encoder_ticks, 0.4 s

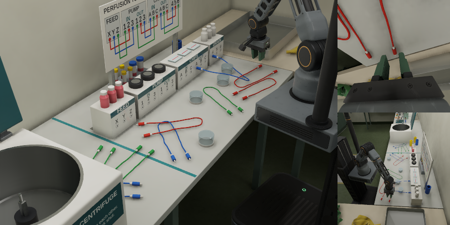R joints 27 34 110 -19 31 80, 449 -231 70, 1 -19 -98, 100 -1 2, 26. Torso joints 464. Base. Camera -543 1386 903, 60 -60 -53, -72 -70 -2
2352,2440,3296,1835,2406,2955,26,464,0,0,2048

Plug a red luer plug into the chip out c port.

2359,2483,3284,1818,2375,2969,26,464,0,0,2048
